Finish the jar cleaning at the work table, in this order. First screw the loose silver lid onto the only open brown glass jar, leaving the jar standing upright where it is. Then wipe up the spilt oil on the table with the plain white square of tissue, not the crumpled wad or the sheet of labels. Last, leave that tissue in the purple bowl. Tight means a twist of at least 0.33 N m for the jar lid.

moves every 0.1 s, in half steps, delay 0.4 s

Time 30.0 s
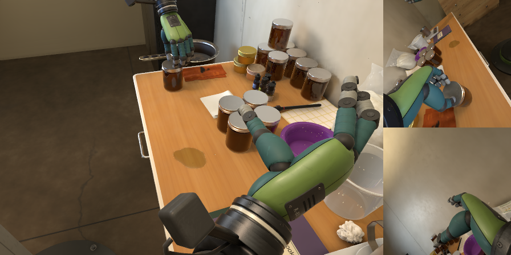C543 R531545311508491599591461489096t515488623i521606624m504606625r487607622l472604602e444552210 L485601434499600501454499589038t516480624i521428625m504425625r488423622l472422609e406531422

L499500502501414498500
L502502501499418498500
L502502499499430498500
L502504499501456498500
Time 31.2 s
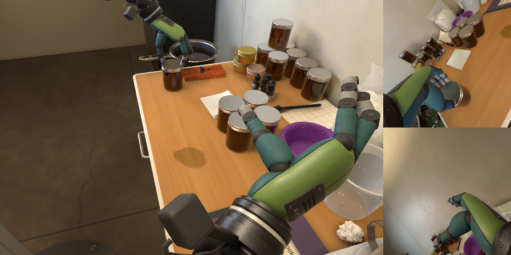C543 R531545310508491599591461489096t515488623i521606624m504606625r487607622l472604602e444552210 L485602434499600501402498518047t515485624i521423625m504423624r488422622l472421609e380538429

Lt501489500r500505500l500504500
hold
hold
L478562495497504503500
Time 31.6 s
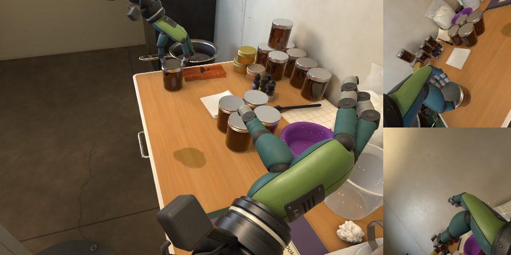C543 R531545310508491599591461489096t515488623i521606624m504606625r487607622l472604602e444552210 L485602434495600502402495518049t514488624i521423625m504425622r488422622l472421609e383538428

L478564495497510503500
L478566495499516504500
L477568493499524504500
L475568492497528503500
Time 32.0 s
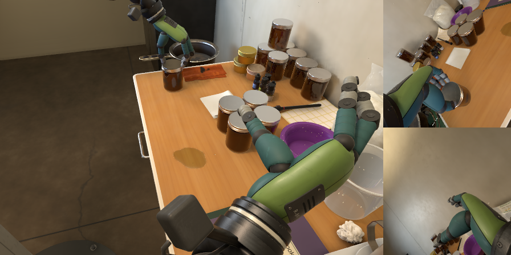C543 R531545310508491599591461489096t515488623i521606624m504606625r487607622l472604602e444552210 L485602434495600503402494518048t514488624i521424625m504425622r488427622l472425609e383538428

L475568492497530503500
L475568492499532504500
L475568494499532504500
L476568497497524503500i500504500l501501500
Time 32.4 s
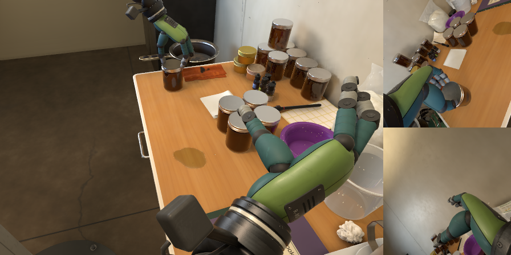C543 R531545310508491599591461489096t515488623i521606624m504606625r487607622l472604602e444552210 L485602434495600504405494530047t519487624i521423625m503427622r488427622l472425609e384537428

L476568497495516503500
L476568497496514501500
L478568497498514501500
L477568499497512503500
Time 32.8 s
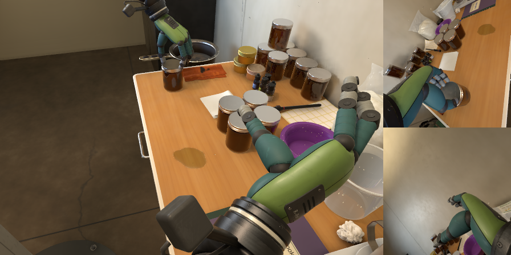C543 R531545310508491599591461489096t515488623i521606624m504606625r487607622l472604602e444552210 L485602434495600505412493547044t522485624i521422625m503429621r488427622l472425609e387536427

L477568499495512503500
L477566499496512501500t493493500
L477566499498512501500i500504500
L477566499496512501500t493494500i500503500
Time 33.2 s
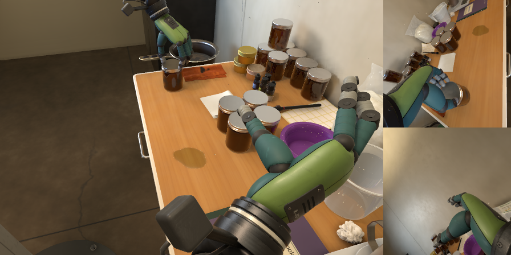C543 R531545310508491599591461489096t515488623i521606624m504606625r487607622l472604602e444552210 L485602433495600506415493553044t522485624i521422625m504430621r488427622l473425609e389536427

L477566499496510501500
L479566500495510503500
L479566500495510503500
hold
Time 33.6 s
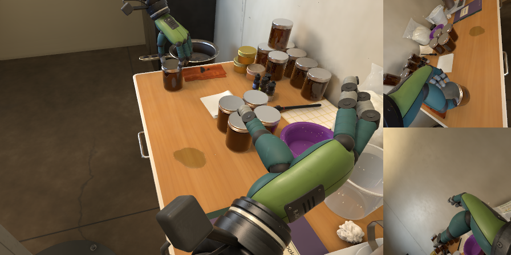C543 R531545310508491599591461489096t515488623i521606624m504606625r487607622l472604602e444552210 L484602433495600506418492557043t523484624i520422626m504430621r488427622l473425609e390536427

Lt493495501
hold
hold
L479566500497510503500
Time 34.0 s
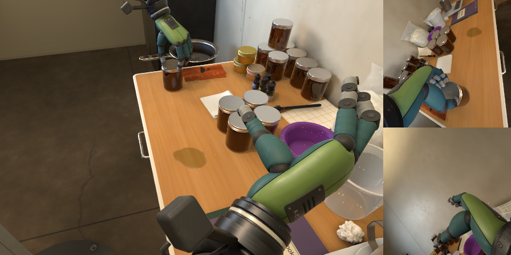C543 R531545310508491599591461489096t515488623i521606624m504606625r487607622l472604602e444552210 L484602433495600506421493560043t523484623i520422626m504430621r488427622l473425609e391536427

L479566500499514504500
L479564500499520504500
L477564499499522504500
L479564500497518503500t491496501
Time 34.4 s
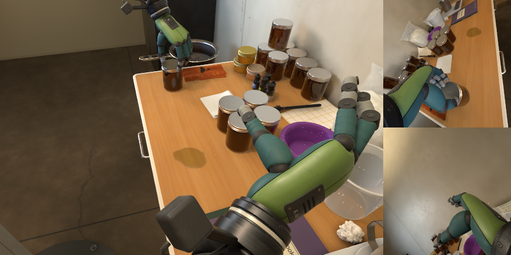C543 R531545310508491599591461489096t515488623i521606624m504606625r487607622l472604602e444552210 L484602433495600506421492561043t523484623i520422626m504430621r488427622l473425609e391536427

L479564502497516503500r500501500l500501500
L480562502496514501500t491497501
L480562502496512501500t490498501i500502500
L480562502496510501500
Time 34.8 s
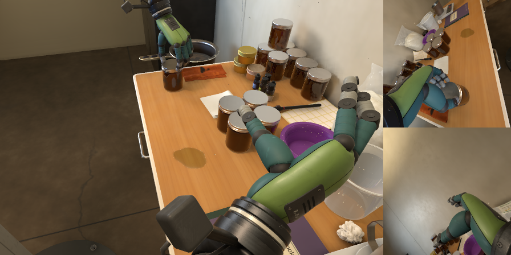C543 R531545310508491599591461489096t515488623i521606624m504606625r487607622l472604602e444552210 L484603433494599508428490569041t525483623i520422626m504432620r488427622l473425609e393535426

L480562502495512503500t490499501m500491505
L480562502495518503500i501501499
L480562502496522501500
L480560502496520501500
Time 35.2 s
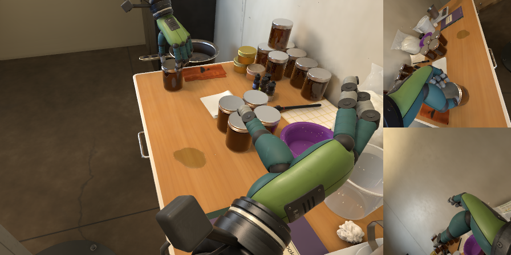C543 R531545310508491599591461489096t515488623i521606624m504606625r487607622l472604602e444552210 L484603433494599509433490573040t525483623i520423626m504433620r488428622l473426609e395534426

L480560502496514501500t490500501i500501500
L482560503496510501500
L480560502496510501500
L480560502495510503500
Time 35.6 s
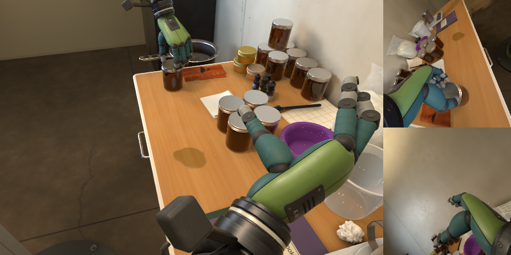C543 R531545310508491599591461489096t515488623i521606624m504606625r487607622l472604602e444552210 L483603433495599510441489580040t526483623i521423625m504433620r487428622l473426609e397534425

L480560502495510503500m500490506
hold
Lr500497500l500496500
Lr500494500l500494500
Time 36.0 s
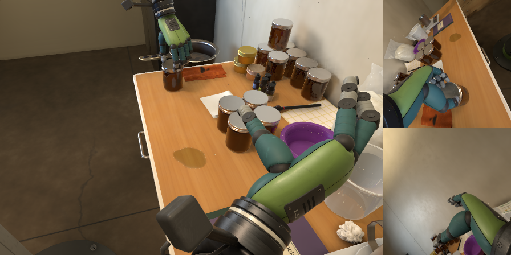C543 R531545310508491599591461489096t515488623i521606624m504606625r487607622l472604602e444552210 L483603433496599510445489583040t526483623i521423625m504433619r487428622l473426609e399533425

hold
hold
L482558503496510501500m500489506
L484558505496518501500
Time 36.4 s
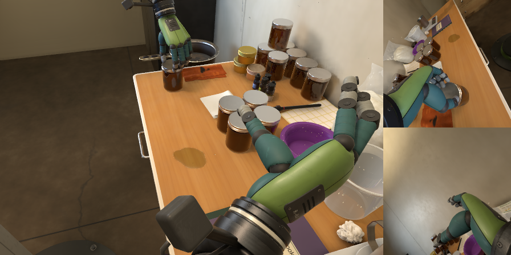C543 R531545310508491599591461489096t515488623i521606624m504606625r487607622l472604602e444552210 L483603433496599510447489584039t526483623i521423625m504434619r487427622l473424609e400533424

L484558505495520503500t489500502l500504500
L484558504495520503500l500506500
L484558504495520503500
L484558504496518501500
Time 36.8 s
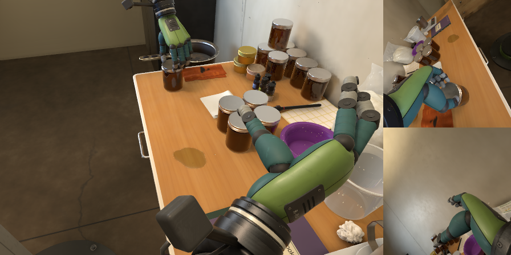C543 R531545310508491599591461489096t515488623i521606624m504606625r487607622l472604602e444552210 L483603433496599511450489586039t526483623i521423625m504434619r487422622l473420609e400533424

hold
hold
L486546504492490500500
L490536505488476498500
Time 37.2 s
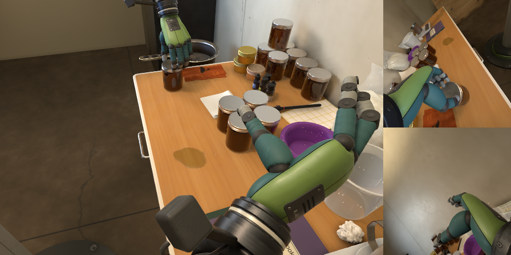C543 R531545310508491599591461489096t515488623i521606624m504606625r487607622l472604602e444552210 L484603433496599511460488591038t528482623i521423625m504434619r487422622l473426609e405531422

L496522507487474496500e477512506
L502510507487480494500
L508500507488488492500
L509488505490494493500
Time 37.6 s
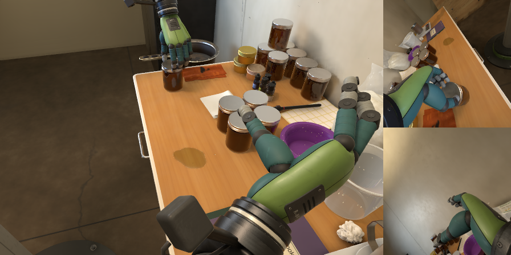C543 R531545310508491599591461489096t515488623i521606624m504606625r487607622l472604602e444552210 L483602433496599509456490589039t526482623i521423625m504433620r487422622l473426609e404531423

L506476500l500494500
L503464497499502496500t499501500i500499500
L502466486505504491500
L502476480508506488500
